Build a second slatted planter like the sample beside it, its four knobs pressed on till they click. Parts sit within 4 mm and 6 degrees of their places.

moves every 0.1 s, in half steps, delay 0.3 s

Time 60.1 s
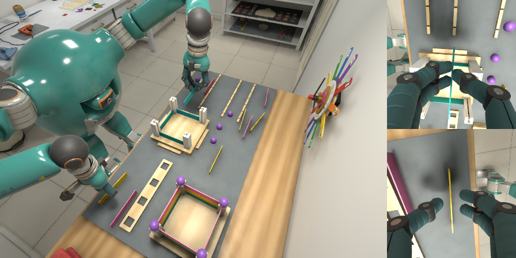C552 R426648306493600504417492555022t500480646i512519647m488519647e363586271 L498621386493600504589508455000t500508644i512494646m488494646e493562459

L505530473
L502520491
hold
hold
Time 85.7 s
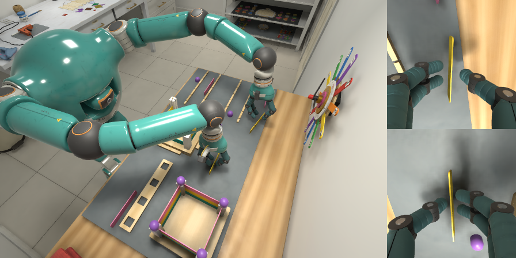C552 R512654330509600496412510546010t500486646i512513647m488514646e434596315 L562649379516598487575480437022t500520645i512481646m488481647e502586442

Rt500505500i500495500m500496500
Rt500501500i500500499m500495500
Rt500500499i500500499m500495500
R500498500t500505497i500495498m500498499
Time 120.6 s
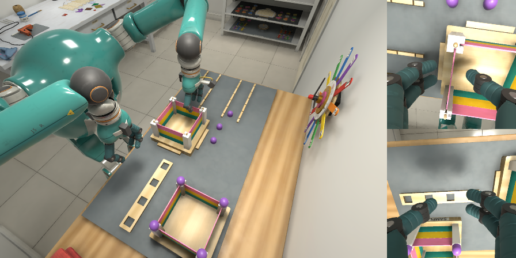C552 R448620323500600500546500589040t500471646i512528647m488528646e388572280 L496631380503600505462506408040t500529645i512472647m488472647e496567453

L599524525496504501500
L595542523496504501500
L586556519496506501500
L569570517
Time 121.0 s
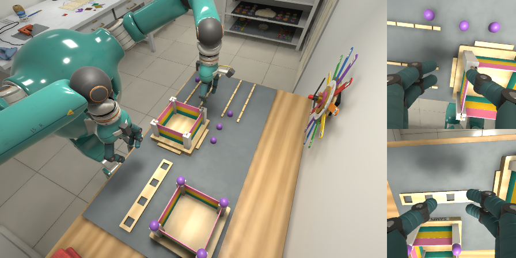C552 R448620323500600500546500589040t500471646i512528647m488528646e388572280 L512625384501600504459504409040t500529645i512472647m488472647e496568456

L547578511498504500500
L528572507
L511554502498502498500
L502532500
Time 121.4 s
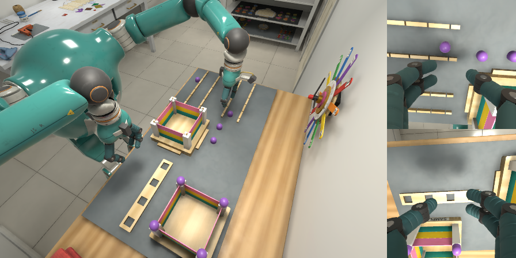C552 R448620323500600500546500589040t500471646i512528647m488528646e388572280 L530637388500600501456501410040t500529645i512472647m488472647e499575456

L500514500
hold
hold
hold
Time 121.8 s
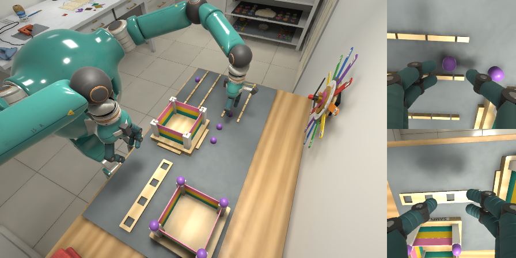C552 R448620323500600500546500589040t500471646i512528647m488528646e388572280 L534649389500600500454500411040t500529645i512472647m488472647e501581456

L498510500t500495500i500505500m500506500
L498522502e502502498
L500528502t500495500i500505500
L500526500t500495500i500505500m500506500
L500522500t500495500i500505500m500506500
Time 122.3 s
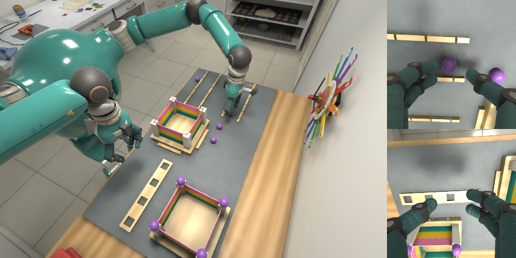C552 R448620323500600500546500589040t500471646i512528647m488528646e388572280 L534650389500600500454500411038t500528645i512473647m488473647e501582456

L500516500t500495500i500505500m500506500
L500508500t500495500i500505500m500506500
Lt500495500i500505500m500506500
Lt500495500i500505500
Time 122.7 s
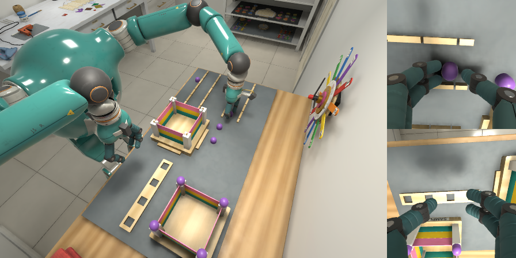C552 R448620323500600500546500589040t500471646i512528647m488528646e388572280 L534656389500600500454500411025t500521645i512479647m488480647e501583456

Lt500501500i500501500m500507500
Lt500497499i500503499m500504499
Lt500493497i500505498m500506497
L497504496t500490497i500506498m500507497
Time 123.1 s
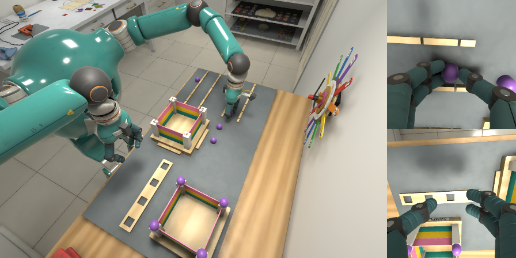C552 R448620323500600500546500589040t500471646i512528647m488528646e388572280 L534656389501600500454501411017t500517646i512483647m488483647e502583456

L497490496t500493497i500505498m500506497
L498474498t500496499i500504499m500504499
L500454500500498500500t500497499i500503499m500503499
L498440498500494500500
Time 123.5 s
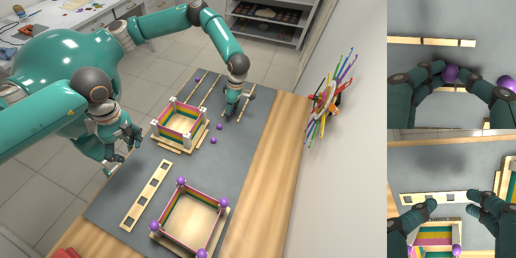C552 R448620323500600500546500589040t500471646i512528647m488528646e388572280 L534656389501600500455501411016t500517645i512483647m488484647e502583456

L486424493500486500500t500497499i500502499m500502499
L471414488500482500500
L453416479502480500500t500498499e486454491
L439426472502478500500
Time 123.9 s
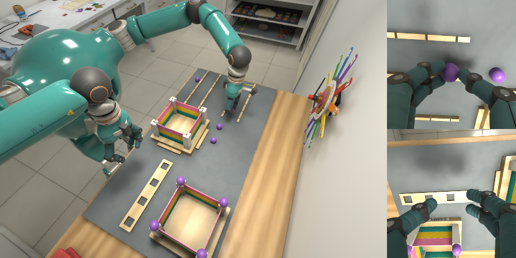C552 R448620323500600500546500589040t500471646i512528647m488528646e388572280 L534648389500600500456500410016t500517646i512483647m488484647e501580456

L425440464502476500500
L419454464502478500500m500501500
L419472462502480502500i500501500
L425486464500482502500
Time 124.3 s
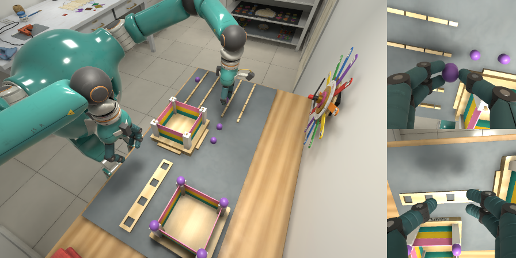C552 R448620323500600500546500589040t500471646i512528647m488528646e388572280 L524630385501600501470501405017t500518646i512483647m488484647e498571455

L448506476500486500500
L473518487500492500500
L491516496500496502500i500502499e499498494
hold
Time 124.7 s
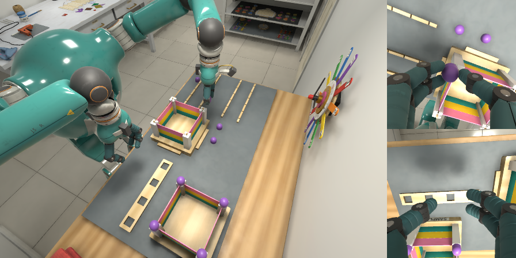C552 R448620323500600500546500589040t500471646i512528647m488528646e388572280 L507623377500600502485502401017t500517646i512483647m488484647e496566451

hold
hold
L504510499496500501500t500496499i500503499m500503499
L506520501494500499500t500493498i500505499m500505499
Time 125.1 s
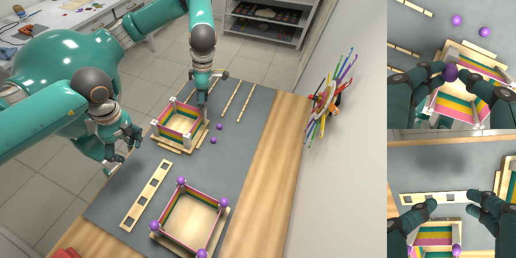C552 R448620323500600500546500589040t500471646i512528647m488528646e388572280 L503626375500600502490502401017t500517646i512483647m488484647e496565449

L504522501t500491497i500507498m500507498
L502516500
L500512498t500491497i500507498m500507498
L500512500
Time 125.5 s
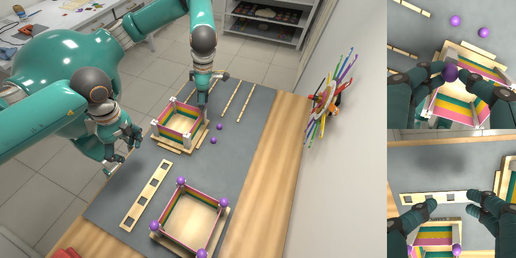C552 R448620323500600500546500589040t500471646i512528647m488528646e388572280 L504628375500600500489500401016t500517645i512483646m488484647e496567451

L500512502
L500510502
hold
hold
